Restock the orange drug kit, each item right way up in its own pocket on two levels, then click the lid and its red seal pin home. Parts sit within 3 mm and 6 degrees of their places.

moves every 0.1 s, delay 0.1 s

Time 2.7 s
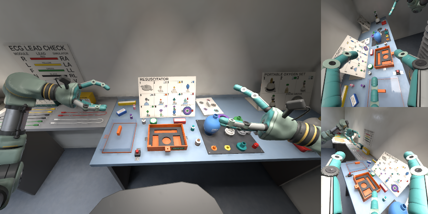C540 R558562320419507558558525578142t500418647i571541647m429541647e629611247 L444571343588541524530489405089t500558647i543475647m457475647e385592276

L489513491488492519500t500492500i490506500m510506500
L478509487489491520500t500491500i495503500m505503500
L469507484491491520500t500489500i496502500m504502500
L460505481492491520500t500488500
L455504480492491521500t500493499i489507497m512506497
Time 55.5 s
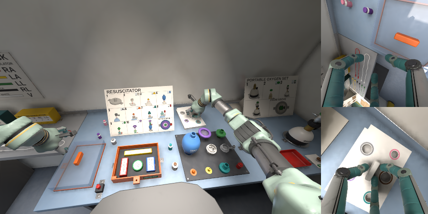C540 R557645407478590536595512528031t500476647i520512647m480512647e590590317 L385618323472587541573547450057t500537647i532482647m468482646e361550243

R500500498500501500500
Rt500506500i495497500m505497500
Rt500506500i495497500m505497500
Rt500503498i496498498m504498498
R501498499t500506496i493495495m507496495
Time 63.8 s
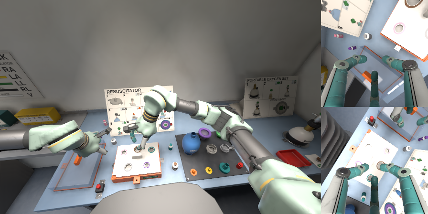C540 R480611323466593487482506598031t500476647i520512646m480512647e566581327 L432622320492591540592523467042t500529646i525486647m475486646e372551270

R560470513509501492500 L567503493502492487500
R563478513509501491500 L567503493500492487500
R565483514510501491500e547473489 L566503493499491487500
R566488514510502491500 L566503493497492487500
R566492514510502491500 L566504493496492487500
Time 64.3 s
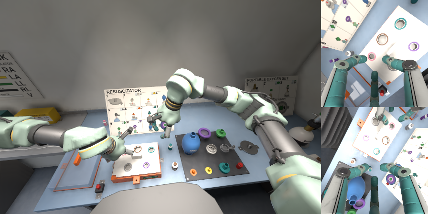C540 R506600330476597502483494598031t500476647i520512646m480512647e585564326 L461623318504591541598505480042t500529646i525486647m475486646e388558289

R566495515510502491500 L566504494494492488500
R566498515510501491500 L566505494493492488500
R566502515510501491500 L565505494490492489500
R565505514511501490500 L565506494489492489500
R564508514511501490500 L565508494486492490500
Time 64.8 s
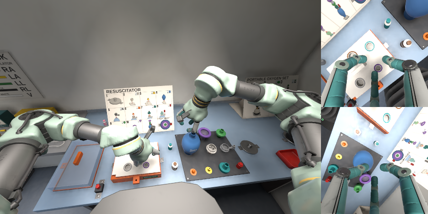C540 R535599338489598518484481597031t500476647i520512646m480512647e607556316 L490625316516593533599486492042t500529646i525486647m475486646e409568304

R564511514511501491500 L563510494485492491500
R563513514510502491500 L557512495484493492500
R563515514510502491500 L550513496484494494500
R561518514510502491500e530512463 L538515497486495495500e523517501
R560521514510501492500 L526516497489497497500e522523496
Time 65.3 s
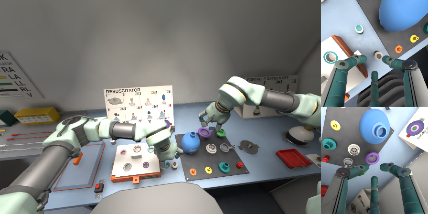C540 R563605346502594533483468593031t500476647i520512646m480512647e624555301 L515631315524596513596474508042t500529646i525486647m475486646e429579309

R555522513510501492500 L513514498492499498500
R550522511509501493500 L506511498495500499500
R540519508508501494500
R532516506506501495500
R522512504 L499499499500500500500
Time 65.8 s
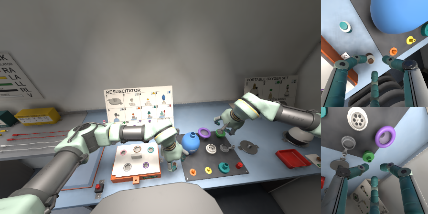C540 R586615353512588545480458588031t500476647i520512646m480512647e635560286 L521637314527596504595473513042t500529646i525486647m475486646e435587308

R515508503502501498500
R507503501502500499500
R502500500
hold
hold
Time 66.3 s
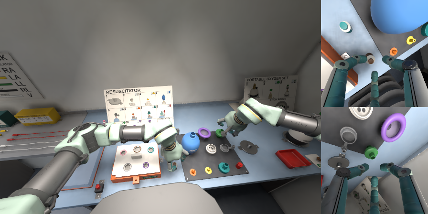C540 R591618354514587548479455587031t500476647i520512646m480512647e637561282 L521637314527596504595473513042t500529646i525486647m475486646e435587308

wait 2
R498498499 L498499499
R497498498
L497499499
R497498498 L498499499
R498498499
hold
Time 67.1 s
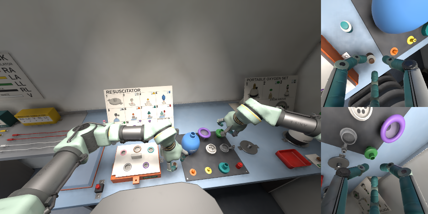C540 R591618354514587548479455587031t500476647i520512646m480512647e637562282 L520637314527596504595473513042t500529646i525486647m475486646e435587308

hold
L499505498
L498511498
L497520498
L498525499
L499523499
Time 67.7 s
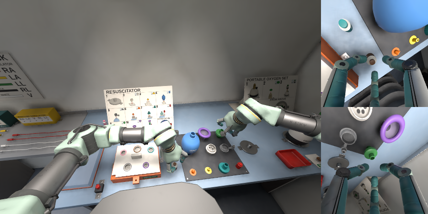C540 R590618354514587548479455587031t500476647i520512646m480512647e637562282 L520640314527596504596473513042t500529646i525486647m475486646e434589307

L499518498
L499509498
hold
hold
L499499499
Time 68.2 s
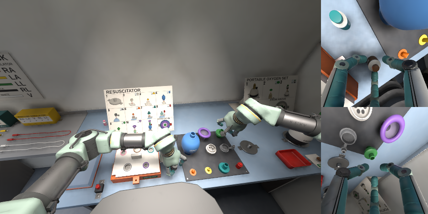C540 R590618354514587548479455587031t500476647i520512646m480512647e637562282 L520648314527596504596473513042t500529646i525486647m475486646e434593305

hold
Lt500497500i496502499m503501500
Lt500490500i495503499m509505500
L499500499i495502500
Lt500496500i496502500m504502500
Lt500498500i496502500m503501500
Lt500498499i498501499m503502499
L500498499t500496498i496502498m506503497
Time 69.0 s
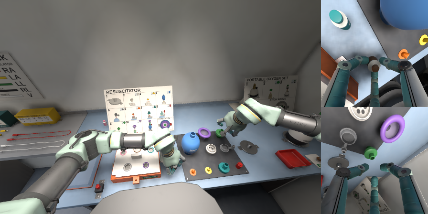C540 R590618354514587548479455587031t500476647i520512646m480512647e637562282 L520648314527596504595473513028t500521647i520488647m481490647e434594305

L500495499t500497499i497502499m505502498
L499490499
L495480501i497502499m504502499
L489473503500501500500i496501498
L478467509500503500500m503503498
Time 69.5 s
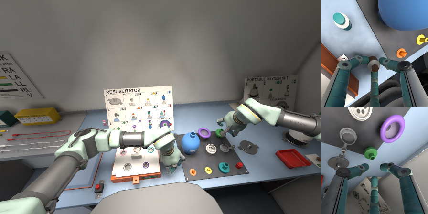C540 R590618354514587548479455587031t500476647i520512646m480512647e637562282 L519644314527596504596473513027t500520646i521489647m482490647e434592305

L466466513500506500500
L456467519500507500500
L450470521500508500500
L447473522499508500500e457478492
L446477523499509500500
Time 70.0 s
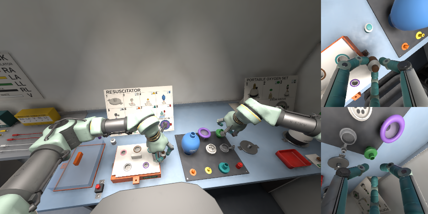C540 R590618354514587548479455587031t500476647i520512646m480512647e637562282 L503631321527596501596473504027t500520646i520488646m482490646e421581306

L445482522499509500500
L445488521500508500500
L448495517500508500500
L453502513500507500500
L463509508500506500500
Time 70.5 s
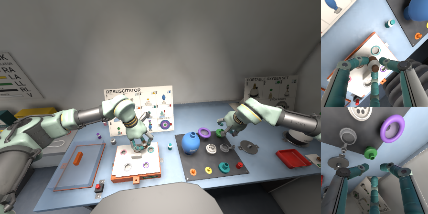C540 R591618354514587548479455587031t500476647i520512646m480512647e638561282 L480625330527596497596473492027t500520646i520488646m482490646e403573300

L473513504
L484513500501502500500
L493510499
L498506499
hold
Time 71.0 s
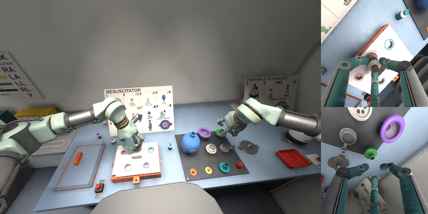C540 R591618354514587548479455587031t500476647i520512646m480512647e638561282 L471630331527596497595473487027t500520646i520488646m482490646e396573295

hold
hold
L499502497499500501500i497502499m504501499
L500506496
L500508497499500501500
L500508498
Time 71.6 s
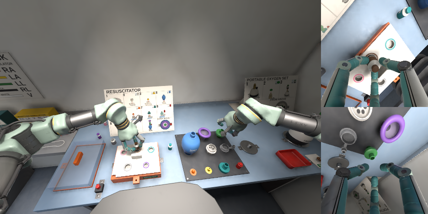C540 R591618354514587548479455587031t500476647i520512646m480512647e638561282 L471632331526596496596474488027t500520646i520488646m482490646e396574295

L499508499
L499509498
L499508499
L499505499500500500500
L499502499
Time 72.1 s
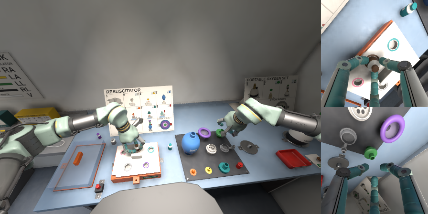C540 R591618354514587548479455587031t500476647i520512646m480512647e638561282 L471636331526597495596474488027t500520646i521488646m482489646e397577295

hold
hold
Lt500498499i498501499m503502499
L499498499t500499500i499500500m501501500
L499496499t500501500i501500500m499500500
L499494499t500502500i502499500m498499500
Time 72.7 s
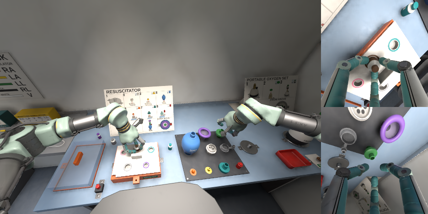C540 R591618354514587548479455587031t500476647i520512646m480512647e638561282 L471637331526597495596474488028t500521646i521488646m482489647e397577295

L500490499t500504500i503498500m497498500
L498487499500499500500t500504500i504498500m496498500
L489484503500496500500t500504500i501499500m496498500
L477484509500492500500t500503500
L461488516501486500500
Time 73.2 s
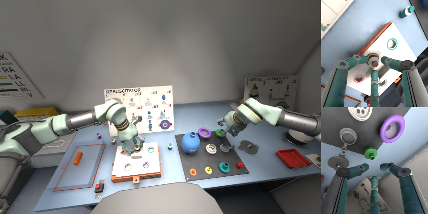C540 R591618354514587548479455587031t500476647i520512646m480512647e638561282 L469632331526597496596474490037t500526646i524486646m477487647e396575295

L449493521501481500500
L440499524501478499500
L439503525501478499500
L442506523501479499500
L448507521501481499500
